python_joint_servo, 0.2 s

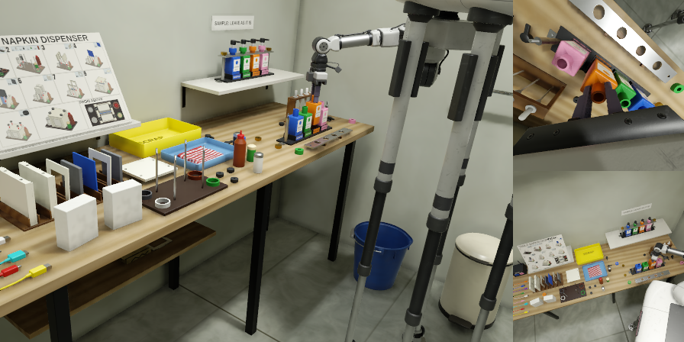R joints 34 104 -96 114 100 -80 -4, 654 175 153, 0 0 -100, -99 12 0, 23. Torso joints 656. Base. Camera -1062 1085 581, 86 -34 -38, -33 -94 8
arm.servo_j([0.589, 1.808, -1.670, 1.996, 1.743, -1.389, -0.070])
arm.gripper.move(0.023)
torso.move(0.656)
base.move(0.000, 0.000, 0.000)

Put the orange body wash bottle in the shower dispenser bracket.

arm.servo_j([0.590, 1.786, -1.685, 1.986, 1.729, -1.376, -0.073])
arm.gripper.move(0.020)
